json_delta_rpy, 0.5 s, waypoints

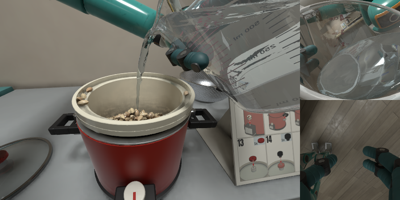R 437 -380 310, -1 -5 -100, 7 -100 4, 40, tips 0 -29 146, 12 28 147, -12 28 146. L 336 99 286, -50 -86 3, -69 39 -61, 102, tips 0 61 146, 12 -58 147, -12 -58 147. Base. Head 46 29. Camera 171 65 273, 61 63 -48, 72 -70 0

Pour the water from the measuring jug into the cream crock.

{"right": {"position": {"x": -0.4, "y": 0.0, "z": 0.2}, "thumb": {"thumb_x": 0.0, "thumb_y": 0.3, "thumb_z": 0.1}, "index": {"index_x": 0.0, "index_y": -0.2, "index_z": 0.3}, "middle": {"middle_x": 0.0, "middle_y": -0.2, "middle_z": 0.3}}, "left": {"position": {"x": -2.2, "y": 4.2, "z": 8.5}, "rotation": {"roll": -8.3, "pitch": -3.0, "yaw": 0.2}, "grip": 0.69, "thumb": {"thumb_x": 0.0, "thumb_y": -34.0, "thumb_z": -0.1}, "index": {"index_x": 0.0, "index_y": 28.7, "index_z": 0.1}, "middle": {"middle_x": 0.0, "middle_y": 28.9, "middle_z": -0.6}}, "base": {"forward": 0.2, "left": -0.2, "turn_left": 0.0}}
